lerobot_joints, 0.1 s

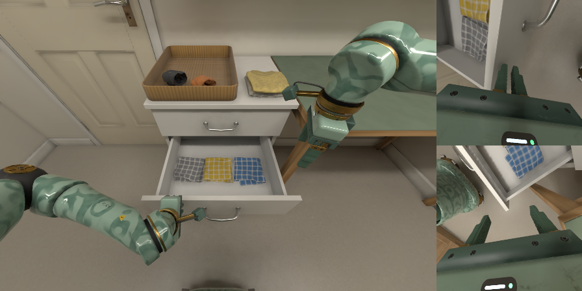R joints 130 53 -98 120 -113 109 -38, 506 -220 815, 0 1 -100, 94 -35 -1, 80. L joints 86 36 -112 138 56 -115 58, 424 130 594, 50 0 -87, -87 0 -50, 9. Torso joints 88. Base. Head 0 50. Camera 272 0 1109, 64 0 -77, 0 -100 0
{"right_j1.pos": 129.9, "right_j2.pos": 53.0, "right_j3.pos": -97.5, "right_j4.pos": 120.2, "right_j5.pos": -113.5, "right_j6.pos": 109.1, "right_j7.pos": -38.1, "right_grip.pos": 73, "left_j1.pos": 85.9, "left_j2.pos": 36.2, "left_j3.pos": -112.5, "left_j4.pos": 138.1, "left_j5.pos": 55.8, "left_j6.pos": -115.0, "left_j7.pos": 58.1, "left_grip.pos": 9, "t1.pos": 88.2, "forward.pos": 0.0, "left.pos": 0.0, "turn_left.pos": 0.0, "pan.pos": 0.0, "tilt.pos": 50.1}

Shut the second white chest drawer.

{"right_j1.pos": 129.9, "right_j2.pos": 52.9, "right_j3.pos": -97.6, "right_j4.pos": 119.9, "right_j5.pos": -113.5, "right_j6.pos": 109.0, "right_j7.pos": -38.2, "right_grip.pos": 73, "left_j1.pos": 86.7, "left_j2.pos": 36.4, "left_j3.pos": -112.2, "left_j4.pos": 135.6, "left_j5.pos": 52.9, "left_j6.pos": -112.2, "left_j7.pos": 55.5, "left_grip.pos": 11, "t1.pos": 88.1, "forward.pos": 0.1, "left.pos": 0.0, "turn_left.pos": 0.0, "pan.pos": 0.0, "tilt.pos": 50.1}
